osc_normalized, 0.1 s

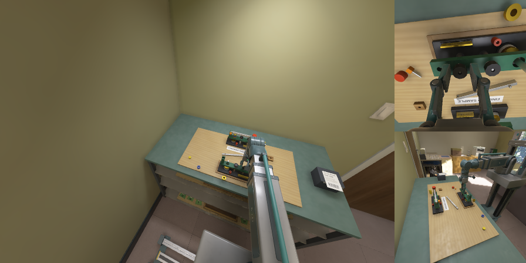R 568 85 101, 0 0 -100, 5 100 0, 35. Base. Camera 32 201 844, 68 27 -69, 37 -93 0

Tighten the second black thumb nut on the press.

[0.000, 0.000, 0.000, 0.000, 0.000, 0.000, 1.00, 0.000, 0.000, 0.000]
